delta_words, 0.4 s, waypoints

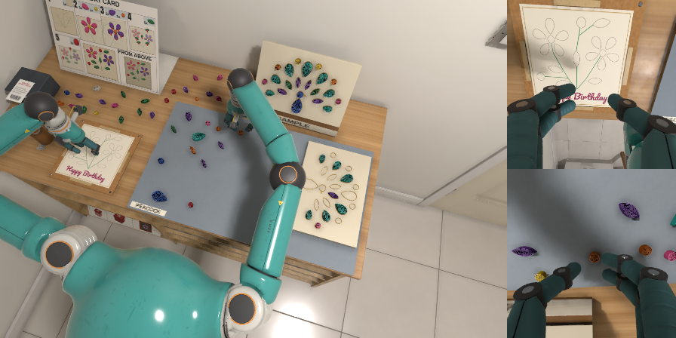R -34 952 575, -1 100 -1, -96 -1 28, 25, tips 0 -22 146, 12 20 147, -12 21 147. L -517 901 459, 0 100 1, 96 0 -29, 40, tips 0 29 145, 12 -28 147, -12 -28 147. Base. Camera 1812, 1 92 40, 100 -1 0

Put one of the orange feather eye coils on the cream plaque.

R left 3 down 8 away 1 tipaway 0 close 1t500500500i500500500m500500500 L right 0t500500500i500500500m500500500 B500500500
